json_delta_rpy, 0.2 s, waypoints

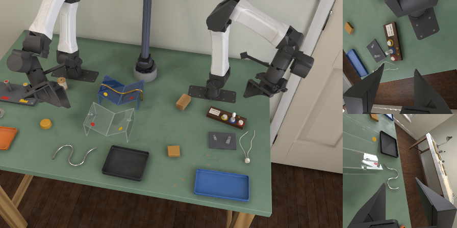R 364 -197 153, 63 57 -53, 63 2 78, 75. L 145 441 121, 27 -22 -94, -73 59 -35, 75. Camera 1070 277 1012, -65 -9 -76, -17 98 3

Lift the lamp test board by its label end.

{"right": {"position": {"x": 1.8, "y": 21.3, "z": -4.6}, "rotation": {"roll": -3.4, "pitch": -5.5, "yaw": 5.1}}, "left": {"position": {"x": 12.5, "y": -12.6, "z": -5.1}, "rotation": {"roll": -4.8, "pitch": 5.4, "yaw": 2.6}}}
